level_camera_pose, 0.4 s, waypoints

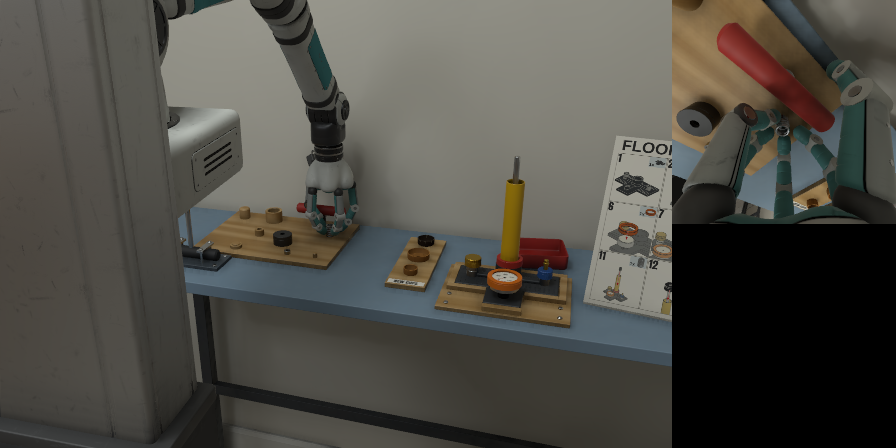R -22 562 1350, 0 100 0, 86 0 -51, 24, tips 0 -20 147, 79 -26 147, 12 16 147, -12 16 147, -20 -6 146. Base. Camera 1356, -1 38 92, 100 2 0
R494640588500600500586500449024t500500500i500500500m500500500r500500500l500500500 B500500500

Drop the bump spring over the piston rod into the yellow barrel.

R495640588500600500586500449013t500507500m497496500r503496500l504501500
